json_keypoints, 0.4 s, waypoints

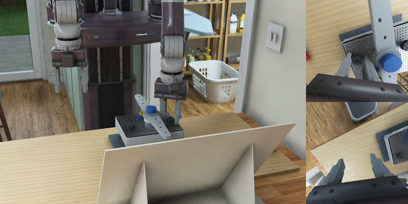R 398 -216 1085, 0 0 -100, 22 97 0, 70. L 494 66 992, 1 -1 -100, -46 -89 0, 32. Base. Camera 1502 -314 1519, -87 28 -40, 30 95 2
{"right": {"points": [397.7, -215.8, 1204.6, 387.5, -259.9, 1084.7, 407.7, -172.2, 1084.5]}, "left": {"points": [493.1, 66.2, 1112.5, 482.4, 42.4, 992.5, 506.5, 88.7, 992.5]}, "base": [0.0, 0.0, 0.000]}

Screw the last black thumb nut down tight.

{"left": {"points": [493.4, 66.8, 1112.6, 489.9, 57.2, 992.6, 499.4, 75.1, 992.6]}, "base": [0.1, -0.1, 0.000]}
